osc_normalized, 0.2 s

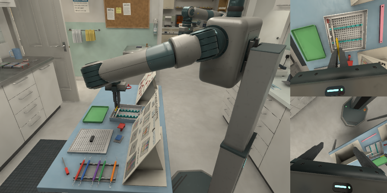R 441 -280 405, 0 0 -100, 0 100 0, 128. L 574 281 106, 0 0 -100, -81 -58 0, 8. Base. Camera -211 884 682, 59 -66 -46, -74 -67 1

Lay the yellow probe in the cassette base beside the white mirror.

[0.000, -0.003, -0.001, 0.000, 0.000, 0.000, -1.00, 0.095, -0.155, -0.130, 0.001, -0.001, -0.009, 1.00, 0.000, 0.000, 0.000]
